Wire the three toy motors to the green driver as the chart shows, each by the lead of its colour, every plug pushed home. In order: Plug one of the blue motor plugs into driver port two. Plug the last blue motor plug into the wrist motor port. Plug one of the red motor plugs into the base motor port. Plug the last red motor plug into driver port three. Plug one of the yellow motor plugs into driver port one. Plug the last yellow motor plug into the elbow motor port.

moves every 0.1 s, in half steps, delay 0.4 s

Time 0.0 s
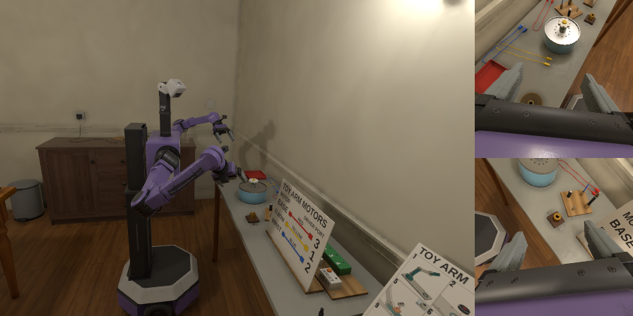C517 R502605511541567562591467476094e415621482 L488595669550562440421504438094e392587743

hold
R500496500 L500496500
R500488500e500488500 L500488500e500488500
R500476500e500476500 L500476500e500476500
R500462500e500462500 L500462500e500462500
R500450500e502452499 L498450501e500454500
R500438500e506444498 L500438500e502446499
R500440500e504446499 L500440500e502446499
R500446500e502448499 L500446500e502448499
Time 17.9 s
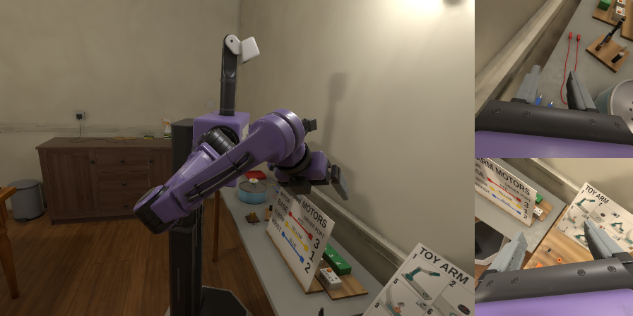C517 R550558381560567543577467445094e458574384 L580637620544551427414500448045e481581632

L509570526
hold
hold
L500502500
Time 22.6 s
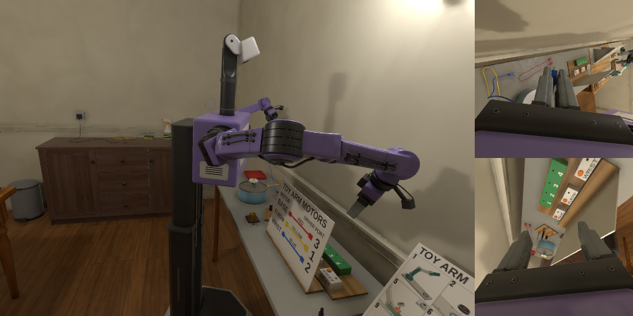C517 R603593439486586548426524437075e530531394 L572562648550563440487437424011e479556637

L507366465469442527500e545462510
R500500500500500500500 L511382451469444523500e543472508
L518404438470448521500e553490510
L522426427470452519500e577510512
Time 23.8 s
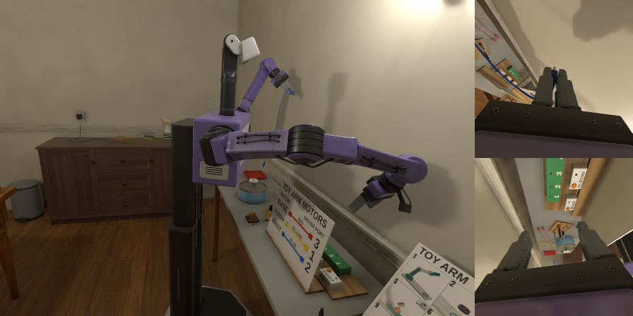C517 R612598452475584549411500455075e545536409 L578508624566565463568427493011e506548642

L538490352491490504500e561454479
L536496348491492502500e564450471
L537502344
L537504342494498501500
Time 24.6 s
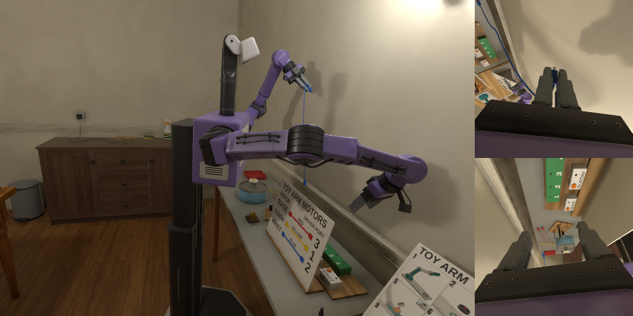C517 R612598451476584549411500455075e545536409 L590503572568566468573433517011e534534633

L540506341
L539506343
L539506345498500500500
L538504350
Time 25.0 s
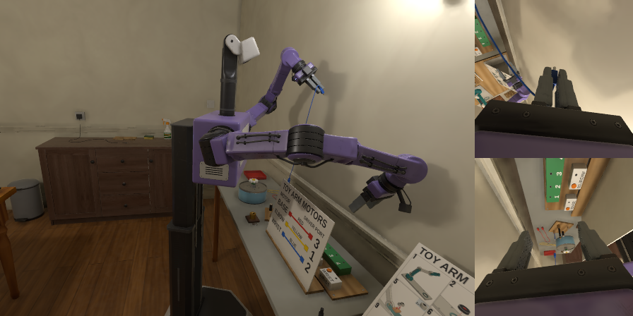C517 R612598452476584549411500455075e545536409 L597504545568566468573434520011e549524620

L536504360
L532502372498500498500
L529502385
L527500397
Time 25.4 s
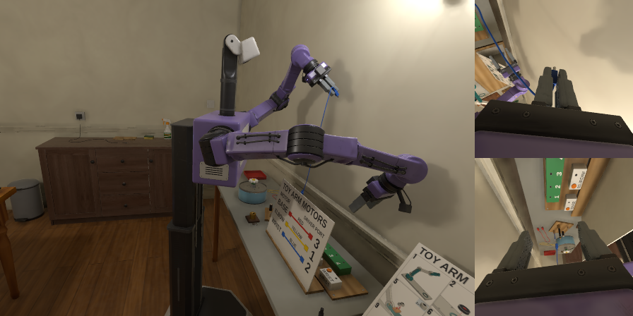C517 R612598452476584549411500455075e545536409 L603505517568566468573435520011e561517600

L525500409
L523500419
L519500432498500500500
L516500444
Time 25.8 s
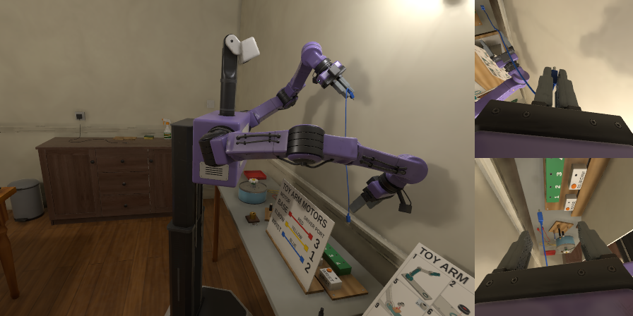C517 R612598451476584549411500455075e545536409 L608505495569565468572434521011e565513582

L514500458
L510500467
L506500479
L504500491
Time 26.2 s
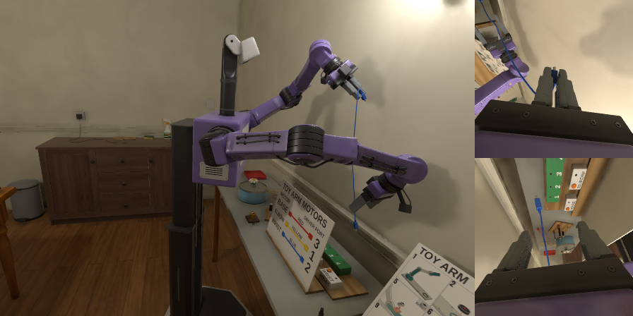C517 R612598451476584549411500455075e545536409 L611505482569565468572434521011e565512572

hold
hold
hold
hold
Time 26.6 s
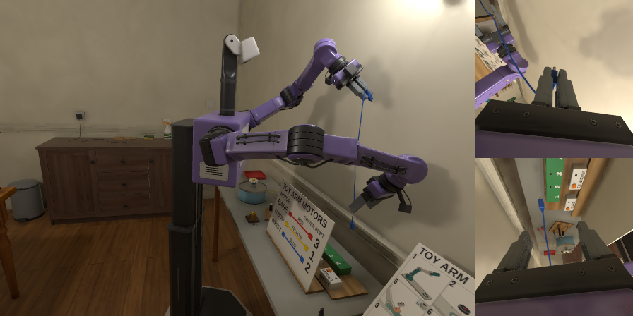C517 R612598451476584549411500455075e545536409 L613505475569565467572434521011e565511565

hold
hold
hold
hold
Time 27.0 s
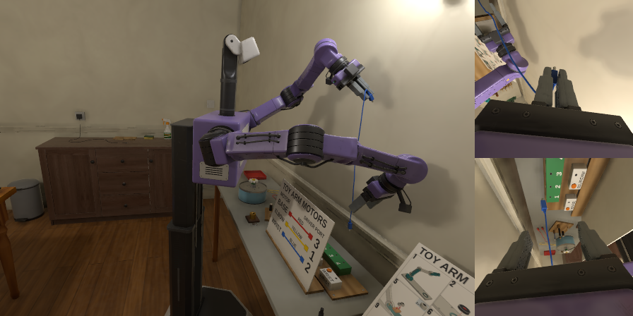C517 R612598451476584549411500455075e545536409 L613505475569565467572434521011e565511565

hold
hold
hold
hold
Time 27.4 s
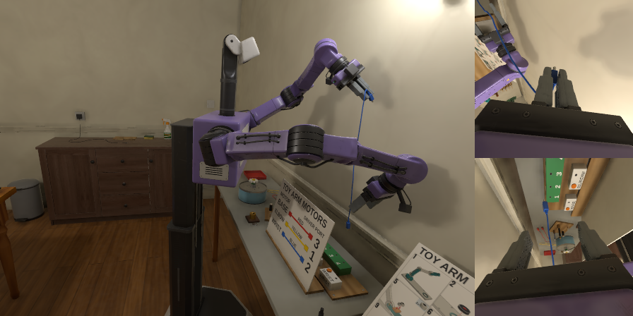C517 R612598451476584549411500455075e545536409 L613505475569565467572434521011e565511565

hold
hold
hold
hold
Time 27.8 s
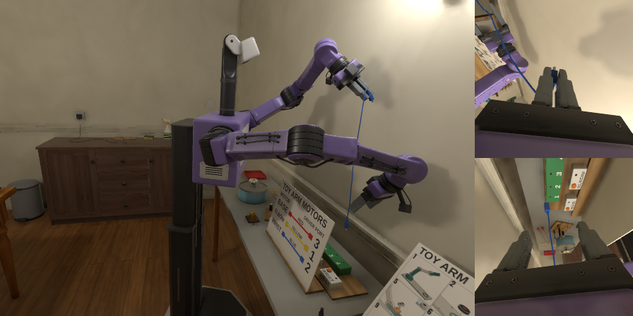C517 R612598451476584549411500455075e545536409 L613505475569565467572434521011e565511566

hold
hold
hold
hold
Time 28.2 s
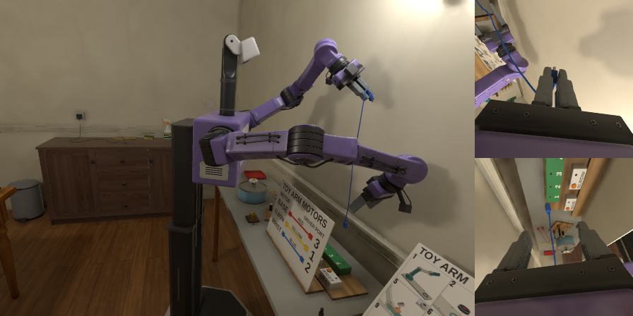C517 R612598451476584549411500455075e545536409 L613505475569565467572434521011e565511566

hold
hold
hold
hold
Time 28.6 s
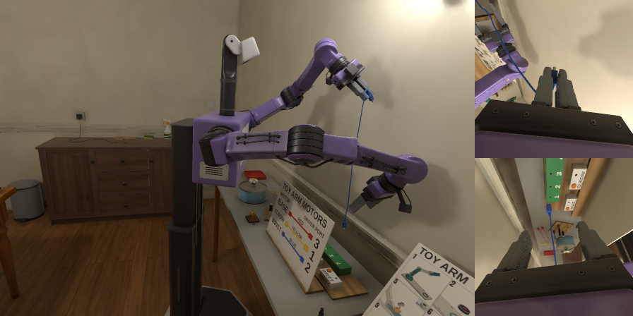C517 R612598451476584549411500455075e545536409 L613505475569565467572434521011e565511566

hold
hold
hold
hold
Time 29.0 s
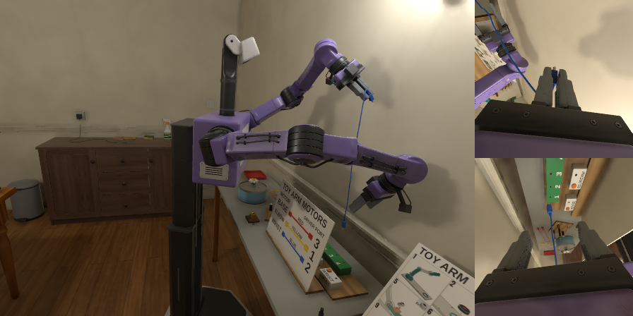C517 R612598451476584549411500455075e545536409 L613505475569565467572434521011e565511566

hold
hold
hold
hold
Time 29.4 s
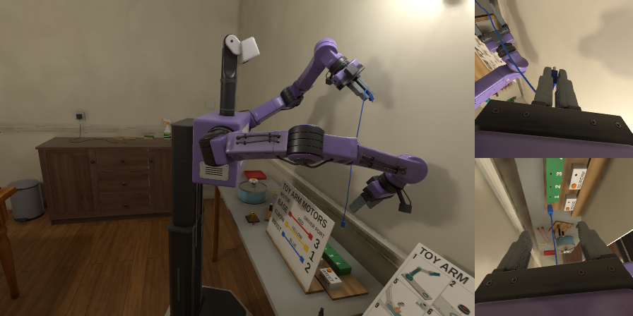C517 R612598451476584549411500455075e545536409 L613505475569565467572434521011e565511566

hold
hold
hold
hold
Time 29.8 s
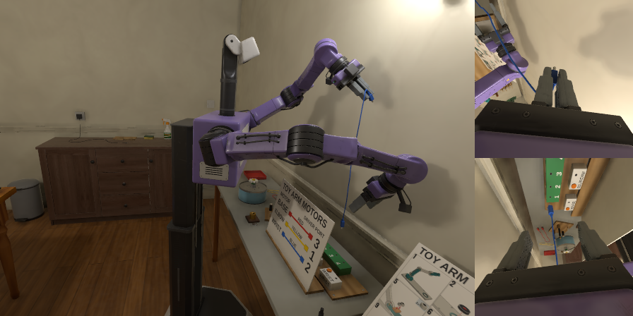C517 R612598451476584549411500455075e545536409 L613505475569565467572434521011e565511566

hold
hold
hold
hold
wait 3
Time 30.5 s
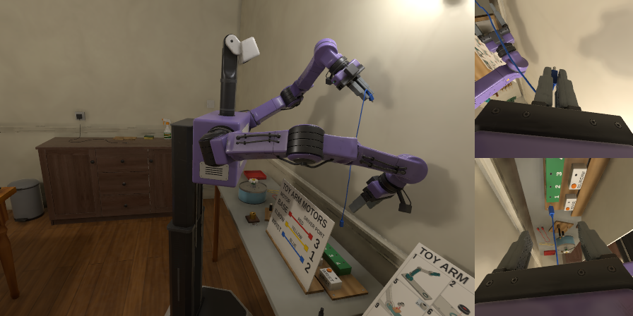C517 R612598451476584549411500455075e545536409 L613505475569565467572434521011e565511566

R496524501498512500481
R491550504498524498500
R484576511498536498500
R481586515501540496500
R480586523500542498500
R481578525502538498500
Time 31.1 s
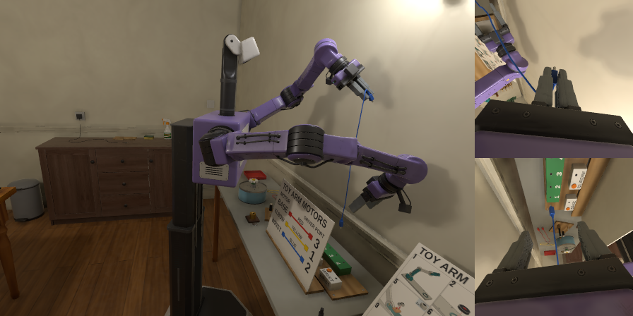C517 R612600452477584549409500458055e544537407 L613505476569565467572434521011e565511566

R484558530502530498500
R491538529502520498500
R494520521
hold
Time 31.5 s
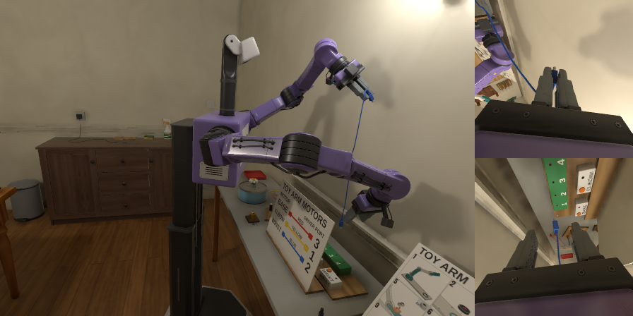C517 R609615454490585552402501480056e539541400 L613505475569565467572434521011e565511566

hold
hold
R499500504500500498488
R498502510501500496500
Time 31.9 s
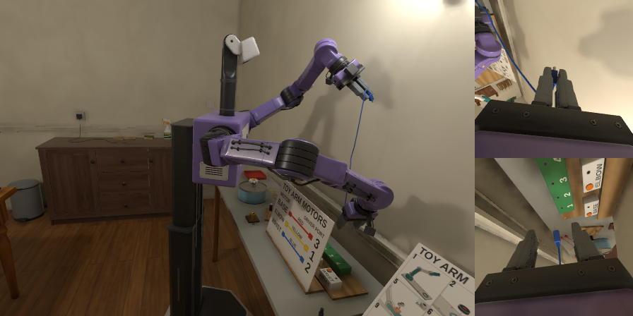C517 R607622459497584554400502492056e538543398 L613505475569565467572434521011e565511566

R496506520501500494500
R495508528501500496486
R496508530
R497508528
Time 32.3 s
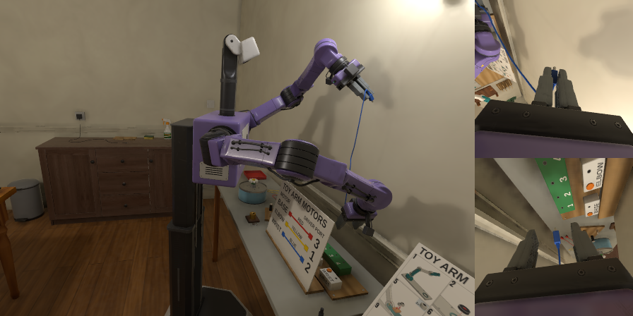C517 R607622459497584554400502492043e538543398 L613505475569565467572434521011e565511566

hold
R499504508
hold
R500500500500502498470
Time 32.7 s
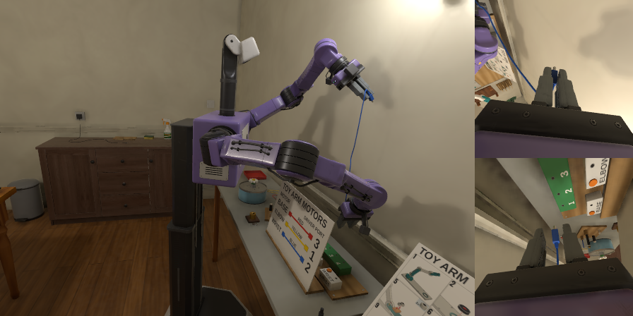C517 R607623464499584555400505492030e539544399 L613505475569565467572434521011e565511566

hold
hold
hold
hold
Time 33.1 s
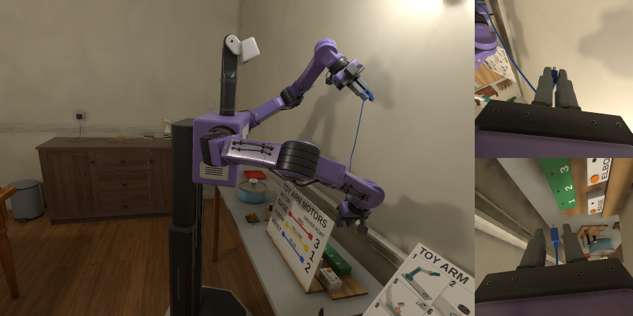C517 R607624465499584555400505492030e539544399 L613505475569565467572434521011e565511566

hold
R498506477500496502500 L498528502500500512500
R497512453500492502500 L497560506499498526500
R495518426499490504500 L497596507501498539500
R494520409499488504500 L499618508502498545500
R489520394499488504500 L498638510502498545500
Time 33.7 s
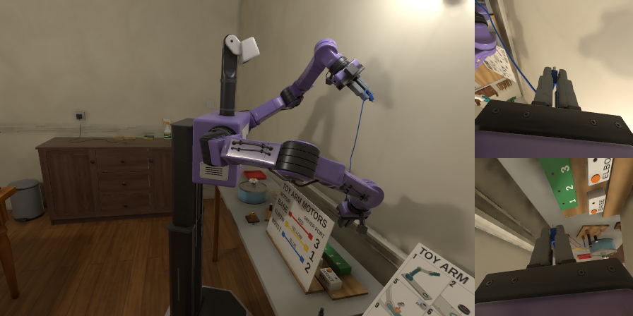C517 R607624465501584555400505493011e539544399 L613505475569565467572434521011e565512566

R478522386499486504500 L498650510502498543500
R467524394499486504500 L500656512502498535500
R458530409499486506500 L500658510501498527500
R454538428501488504500 L502658511500498520500
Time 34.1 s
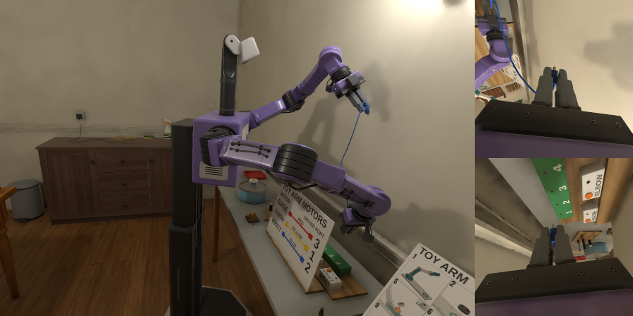C517 R606626455496584554401504488011e537546396 L613519477556577468583449522011e569517566

R455546449501490504500 L502658511501500518500
R463550469502492502500 L504658511501500518500
R475550483 L504658511501500518500
R487546492 L504658513501498518500
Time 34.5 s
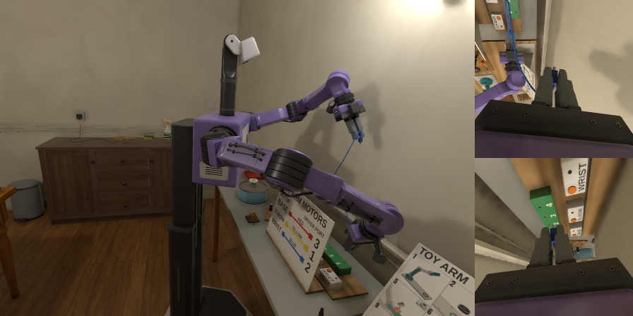C517 R601631436490584554402502480011e532548392 L613545478538587470592468522011e574531570

R494540497 L502656513501498518500
R498526500 L502656513503498519500
L503654515502498521500
L501646514502496521500
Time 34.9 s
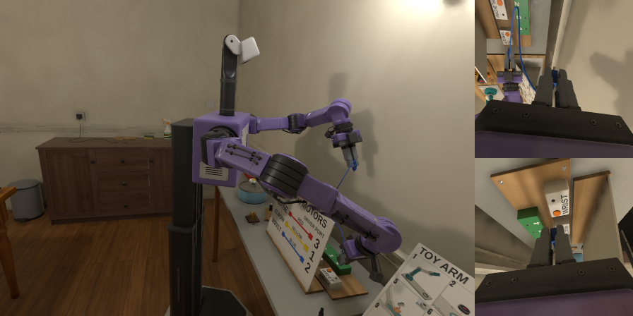C517 R594640429486583554403500474011e530552390 L614577480527592470595479523011e577550575

L501634514503496519500
L500612510501498514500
L501590508502498511500
L501556506
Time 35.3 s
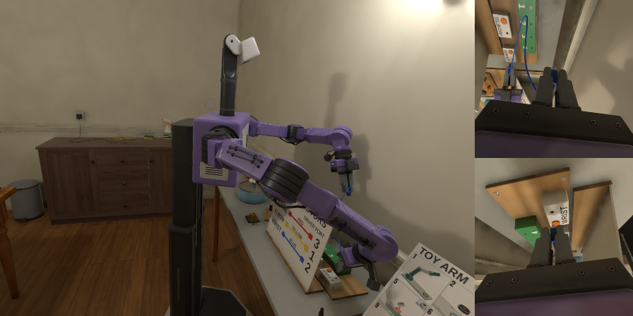C517 R594644429486583554403500474011e530554391 L614600482517594472597489523011e577560576

L499528504501500504500
hold
L500500500500500500500
hold
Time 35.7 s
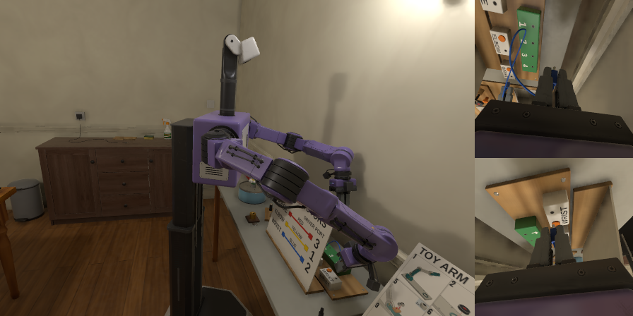C517 R594644429486583554403500474011e530554391 L615621484508596473597499525011e575570575

L500498500
R500502500
R500512500
R500524498500500502500
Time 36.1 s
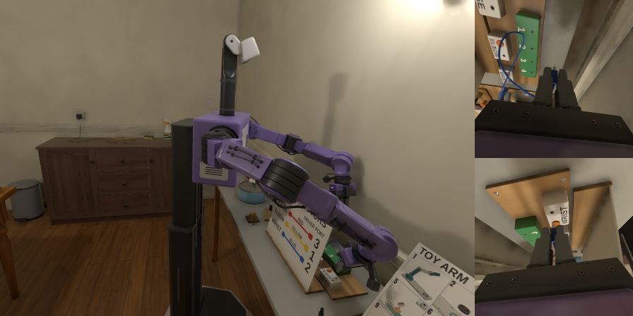C517 R594644429486583554403500474011e530554391 L615625484507596474597500525011e575572574

R500528498502500502500
R500524500
R500518500
R500512500
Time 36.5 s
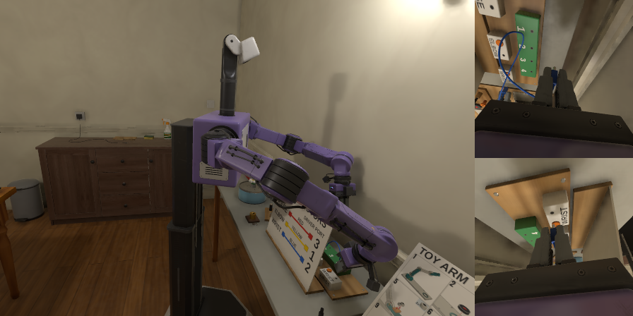C517 R594645429486583554403500474011e531554391 L615625484507596474597500525011e575572575

R500510500
R500512500
R500512500
R500514502
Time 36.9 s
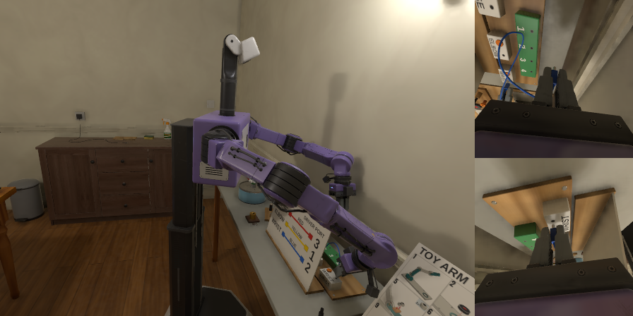C517 R594649429485582555403499474011e532557392 L615625484507596474597500525011e575572575

hold
hold
hold
hold
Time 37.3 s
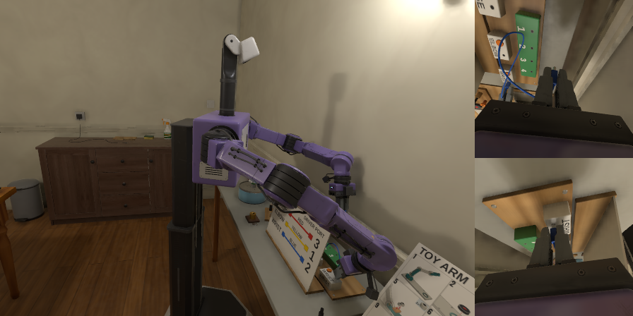C517 R594651428485582555403499474011e533558393 L615625484507596474597500525011e575572575

R500512502
R500518502
R500524502
R500526502
R500522502
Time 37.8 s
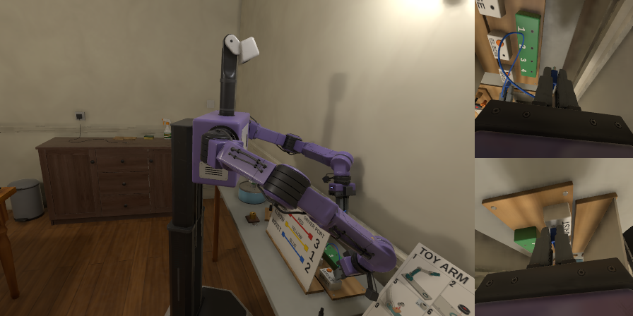C517 R594651428485582555403499474011e533559393 L615625484507596474597500525011e575572575

hold
hold
hold
R500508502
